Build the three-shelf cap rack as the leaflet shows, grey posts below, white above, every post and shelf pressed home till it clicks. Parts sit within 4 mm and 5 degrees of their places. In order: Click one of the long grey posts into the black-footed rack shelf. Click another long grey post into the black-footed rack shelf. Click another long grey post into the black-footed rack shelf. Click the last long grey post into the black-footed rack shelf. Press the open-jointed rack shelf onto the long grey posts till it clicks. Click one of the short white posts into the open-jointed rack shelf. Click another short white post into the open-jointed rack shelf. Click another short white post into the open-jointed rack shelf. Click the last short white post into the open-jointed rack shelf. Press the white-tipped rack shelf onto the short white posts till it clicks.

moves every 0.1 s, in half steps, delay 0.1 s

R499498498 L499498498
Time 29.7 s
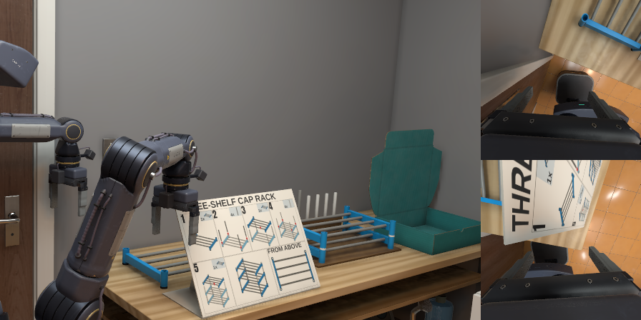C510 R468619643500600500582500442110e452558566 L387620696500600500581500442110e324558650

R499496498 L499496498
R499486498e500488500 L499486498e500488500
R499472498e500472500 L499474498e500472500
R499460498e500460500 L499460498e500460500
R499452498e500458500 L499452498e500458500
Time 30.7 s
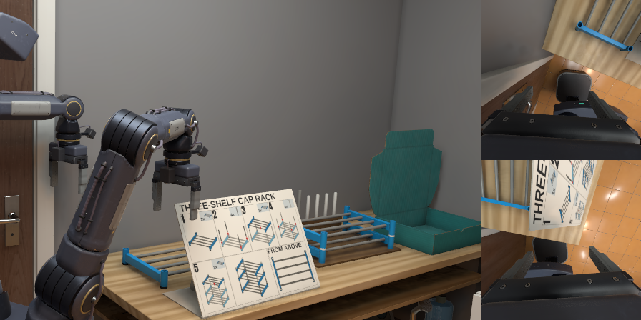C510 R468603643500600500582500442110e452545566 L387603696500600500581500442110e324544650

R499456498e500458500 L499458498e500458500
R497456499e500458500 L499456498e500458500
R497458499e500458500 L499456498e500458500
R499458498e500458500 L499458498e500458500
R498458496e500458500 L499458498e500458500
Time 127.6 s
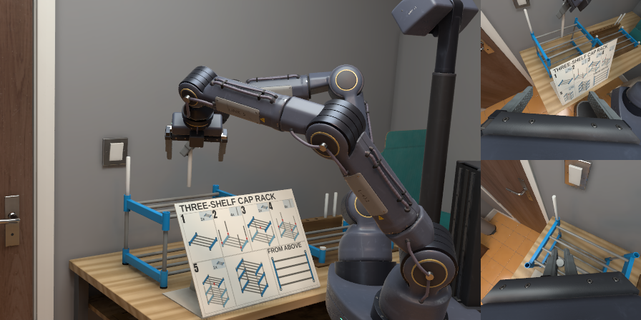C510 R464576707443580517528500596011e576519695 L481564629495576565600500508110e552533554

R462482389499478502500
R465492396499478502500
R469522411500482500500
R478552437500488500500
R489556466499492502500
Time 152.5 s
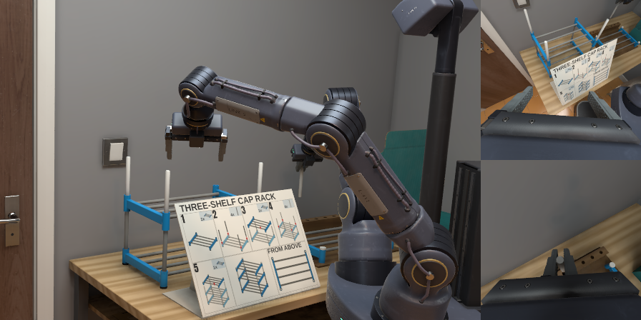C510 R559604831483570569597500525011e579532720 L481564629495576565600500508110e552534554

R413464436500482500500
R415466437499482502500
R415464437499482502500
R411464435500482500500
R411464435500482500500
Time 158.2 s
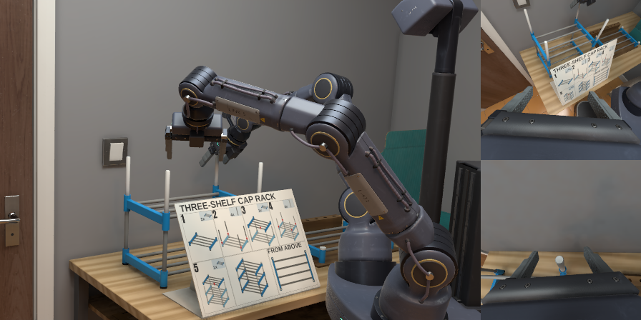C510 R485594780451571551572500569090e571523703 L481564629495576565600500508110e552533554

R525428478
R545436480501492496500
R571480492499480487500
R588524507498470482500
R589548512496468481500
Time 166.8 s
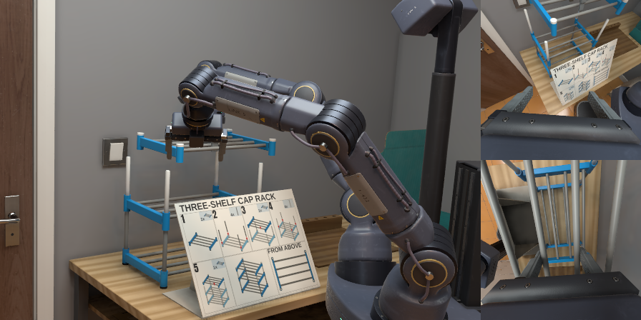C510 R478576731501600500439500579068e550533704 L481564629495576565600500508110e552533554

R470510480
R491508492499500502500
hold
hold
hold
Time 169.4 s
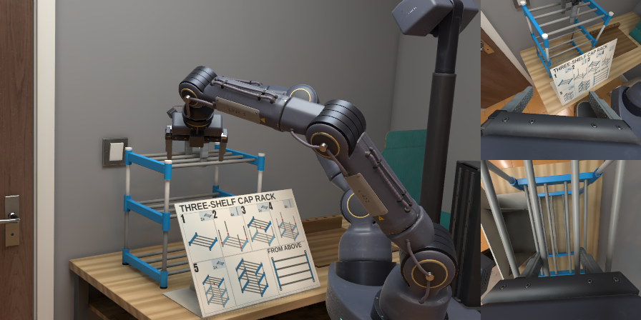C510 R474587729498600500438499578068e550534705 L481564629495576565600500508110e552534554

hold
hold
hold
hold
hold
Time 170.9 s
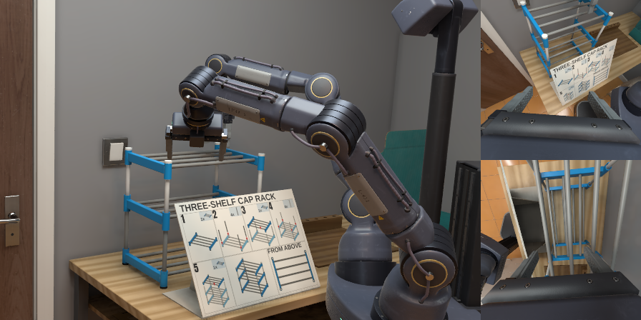C510 R494568721500600500438500578090e568523701 L481564629495576565600500508110e552533554

R580466468
R557476476
R537484484
R517492492
hold
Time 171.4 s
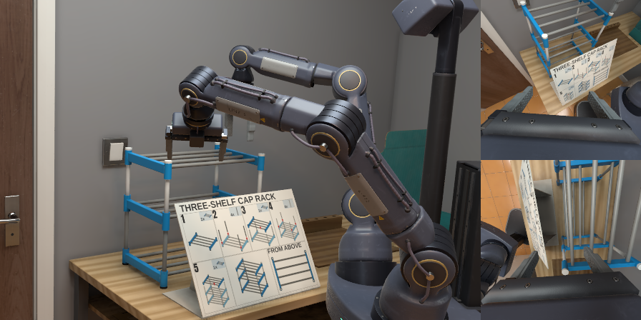C510 R507563716501600500438500578090e581519698 L481564629495576565600500508110e552534554

hold
hold
hold
hold
hold
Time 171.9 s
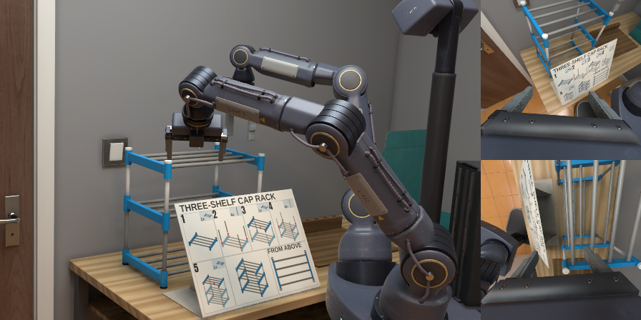C510 R507563716501600500438501578090e581519698 L481564629495576565600500508110e552534554

hold
hold
hold
hold
hold
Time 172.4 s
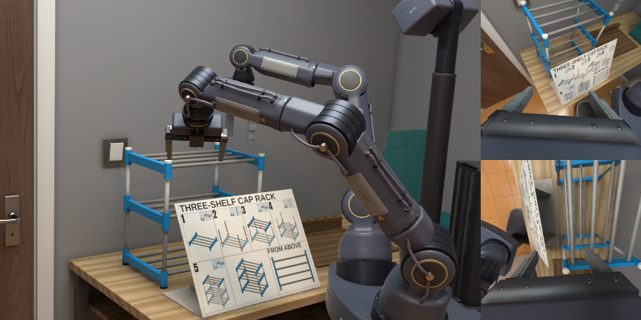C510 R507563716501600500438501578090e581519698 L481564629495576565600500508110e552534554

done
